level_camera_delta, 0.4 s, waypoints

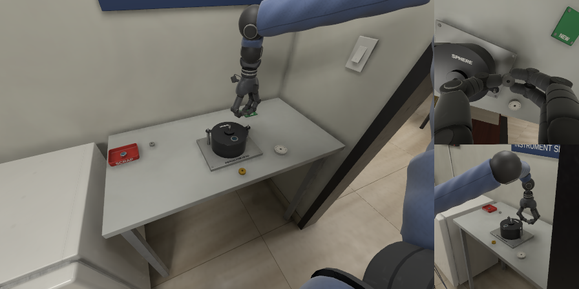R 122 441 681, 0 100 1, 75 -1 66, 13, tips 0 -19 158, 15 16 160, -15 17 160. Base. Head -13 43. Camera 570, 0 68 73, 100 0 0

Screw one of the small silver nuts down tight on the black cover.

R513497444498463499488t500507497i500495497m500493497 B500501500
